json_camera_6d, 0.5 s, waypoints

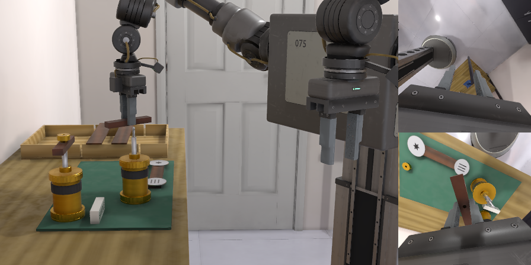R -186 -35 1368, -1 97 23, 61 19 -77, 23. L 222 34 823, 0 97 22, -85 12 -52, 43. Base. Camera 483, 0 -97 -23
{"right": {"position": [-0.186, -0.035, 1.368], "rotation": [0.796, -0.134, 0.591, 0.606, 0.192, -0.772], "gripper": 0.023}, "left": {"position": [0.222, 0.034, 0.823], "rotation": [0.534, 0.189, -0.824, -0.846, 0.118, -0.520], "gripper": 0.043}, "base": [0.000, 0.000, 0.000]}

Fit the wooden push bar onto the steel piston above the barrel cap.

{"right": {"position": [-0.166, -0.050, 1.306], "rotation": [0.143, -0.226, 0.964, 0.990, 0.036, -0.138], "gripper": 0.010}, "left": {"position": [0.222, 0.034, 0.823], "rotation": [0.534, 0.190, -0.824, -0.846, 0.117, -0.520], "gripper": 0.043}, "base": [0.000, 0.000, 0.000]}
